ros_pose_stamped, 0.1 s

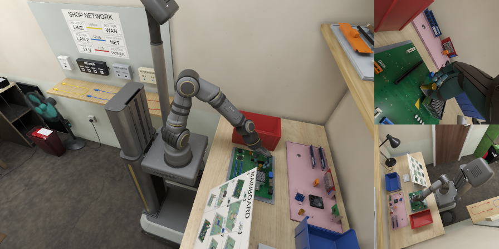R 458 46 70, 1 -28 -96, 100 3 0, 20, tips 12 23 104, 20 55 105, 5 56 105. Base. Camera 313 -545 839, -25 68 -69, 95 32 -3
pose: {position: {x: 0.4581, y: 0.0457, z: 0.0698}, orientation: {x: 0.689, y: 0.711, z: -0.096, w: 0.103}}
gripper: {position: 0.0197}
thumb: {thumb_x: 0.0124, thumb_y: 0.0232, thumb_z: 0.1044}
index: {index_x: 0.0200, index_y: 0.0554, index_z: 0.1050}
middle: {middle_x: 0.0051, middle_y: 0.0556, middle_z: 0.1049}
base: {forward: 0.0000, left: 0.0000, turn_left: 0.000}

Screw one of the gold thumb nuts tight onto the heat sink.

pose: {position: {x: 0.4582, y: 0.0465, z: 0.0690}, orientation: {x: 0.652, y: 0.733, z: -0.128, w: 0.148}}
gripper: {position: 0.0199}
thumb: {thumb_x: 0.0123, thumb_y: 0.0231, thumb_z: 0.1043}
middle: {middle_x: 0.0051, middle_y: 0.0557, middle_z: 0.1049}
